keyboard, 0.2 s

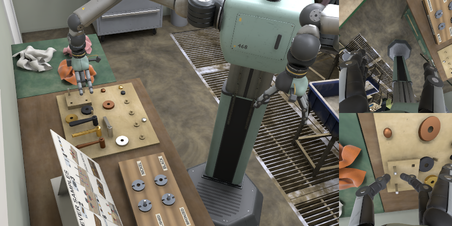R -345 1065 1335, 2 100 -7, 36 -7 -93, 21, tips 0 -21 145, 23 101 131, 0 18 146, -23 102 129. L 401 733 830, 0 100 0, -95 0 31, 126, tips 0 76 145, 23 -74 147, 0 -74 147, -23 -74 147. Base. Camera 1160, 4 68 73, 100 -6 0

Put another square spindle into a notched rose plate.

R> d1 s1
